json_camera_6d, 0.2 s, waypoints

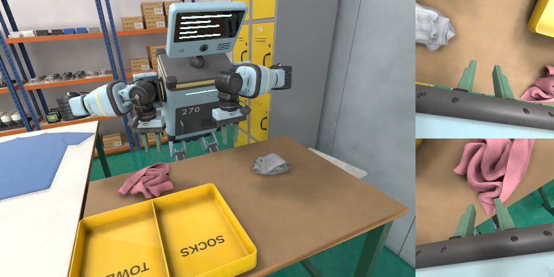R -204 36 857, 7 90 43, -99 3 10, 35. L 82 5 837, 7 90 43, -93 21 -29, 30. Base. Camera 1333, -6 -90 -43
{"right": {"position": [-0.204, 0.036, 0.857], "rotation": [-0.081, 0.435, -0.897, -0.994, 0.027, 0.104], "gripper": 0.035}, "left": {"position": [0.082, 0.005, 0.837], "rotation": [0.352, 0.384, -0.854, -0.934, 0.209, -0.291], "gripper": 0.030}, "base": [0.000, 0.000, 0.000]}

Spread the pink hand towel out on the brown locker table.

{"right": {"position": [-0.204, 0.036, 0.857], "rotation": [-0.081, 0.435, -0.897, -0.994, 0.027, 0.104], "gripper": 0.035}, "left": {"position": [0.082, 0.005, 0.837], "rotation": [0.352, 0.383, -0.854, -0.934, 0.209, -0.291], "gripper": 0.030}, "base": [-0.011, -0.034, 0.002]}
